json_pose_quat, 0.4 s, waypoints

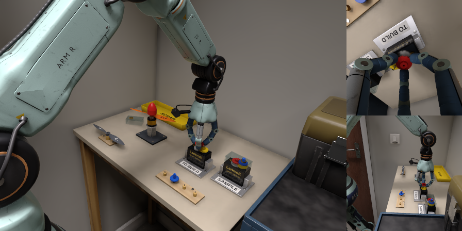R 512 -29 85, 1 0 -100, 88 48 1, 24, tips 0 -21 146, 17 10 147, -17 10 146. Base. Camera -65 -407 510, 68 59 -44, 67 -74 5
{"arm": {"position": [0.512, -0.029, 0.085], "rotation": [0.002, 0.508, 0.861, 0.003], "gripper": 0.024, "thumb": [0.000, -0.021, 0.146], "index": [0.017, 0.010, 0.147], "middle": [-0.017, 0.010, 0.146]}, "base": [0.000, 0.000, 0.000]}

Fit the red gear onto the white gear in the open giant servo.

{"arm": {"position": [0.512, -0.029, 0.080], "gripper": 0.009, "thumb": [0.000, -0.016, 0.145], "index": [0.011, 0.006, 0.144], "middle": [-0.012, 0.007, 0.144]}}
